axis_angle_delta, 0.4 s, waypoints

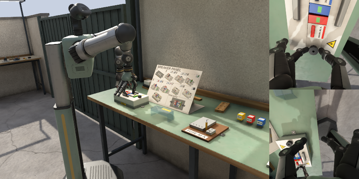R 357 -180 152, 0 0 -100, -88 -48 1, 41, tips 0 -31 145, 23 102 129, 0 28 147, -23 99 133. L 326 112 87, 1 0 -100, -82 -57 -1, 26, tips 0 22 145, 23 -79 145, 0 -22 147, -23 -81 144. Base. Camera 215 -1577 603, 12 95 -29, 99 -14 -6

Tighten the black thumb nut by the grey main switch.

right position: 0.0 0.1 0.0; gripper: 4.1; thumb: 0.0 -0.1 0.0; index: 0.0 0.0 0.0; middle: 0.0 0.0 0.0; ring: 0.0 0.4 -0.4
left position: 0.0 0.2 0.0; rotation: 0.00 -0.01 1.00 51.4; gripper: 3.7; thumb: 0.0 0.6 0.0; index: 0.0 -1.9 -1.1; middle: 0.0 -0.4 0.0; ring: 0.0 -1.5 -0.9
base: 0.0 0.0 0.0
